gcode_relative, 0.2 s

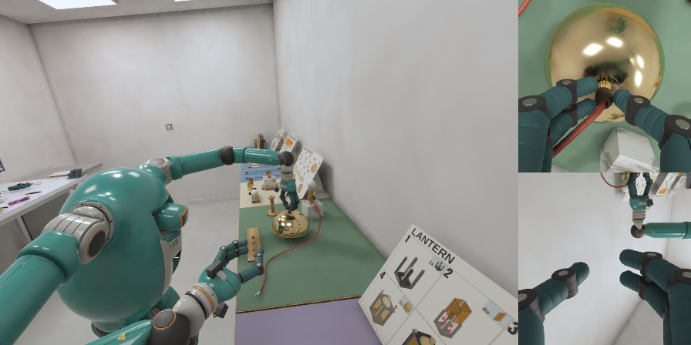R 421 -264 298, 57 82 0, -82 57 1, 28, tips 0 -23 146, 12 22 147, -12 22 147. L 592 241 147, 1 0 -100, -53 85 -1, 14, tips 0 17 145, 12 -15 147, -12 -15 147. Base. Camera 453 -738 643, 1 95 -30, 99 -5 -10

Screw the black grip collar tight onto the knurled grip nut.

T1 G91 G1 X0.0 Y0.0 Z0.0 A0.0 B0.0 C0.0 S28.2
T2 G91 G1 X0.0 Y0.0 Z0.0 A0.0 B0.0 C1.0 S6.1
T2 M100 (thumb) 0.0 -2.0 0.0
T2 M100 (index) 0.0 3.2 0.1
T2 M100 (middle) 0.0 3.0 0.0
